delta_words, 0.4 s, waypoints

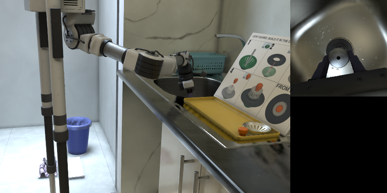R 245 432 1414, 27 96 -1, -4 0 -100, 51. Base. Camera 1196, 1 28 96, 100 -4 0

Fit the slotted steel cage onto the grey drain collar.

R right 1 down 5 away 1 tipaway 0 close 10 B500500500
